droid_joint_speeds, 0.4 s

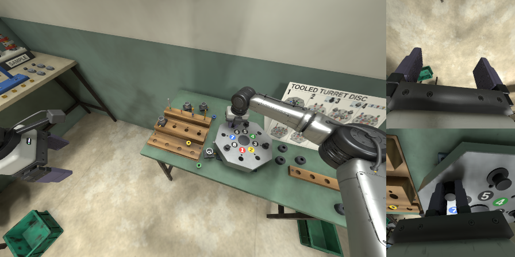R joints 88 32 -99 76 91 -80 49, 626 -203 99, -1 0 -100, -8 -100 0, 18. L joints 93 83 -70 129 107 -95 -8, 363 358 296, 11 -18 -98, -84 -54 0, 94. Torso joints 295. Base. Head 0 55. Camera 233 0 628, 57 0 -82, 0 -100 0

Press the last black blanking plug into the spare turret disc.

[0.03, -0.02, 0.03, -0.04, 0.02, -0.04, -0.03, 0.65, 0.00, -0.01, 0.00, -0.01, -0.01, 0.00, 0.00, 0.00, 0.002, 0.000, 0.000, 0.000, 0.00, 0.00]
